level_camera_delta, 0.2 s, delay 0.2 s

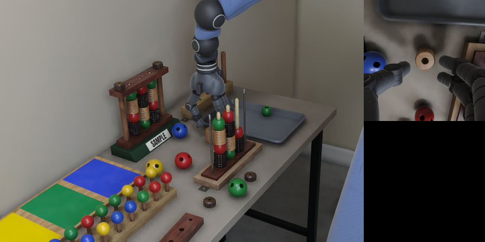R 32 773 1459, -1 100 0, 82 0 -58, 45, tips 0 -34 177, 15 33 178, -15 33 179. Base. Camera 840, -3 46 89, 100 7 0

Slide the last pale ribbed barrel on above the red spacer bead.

R504519508500500500491t500505499i500495499m500495499 B500500500
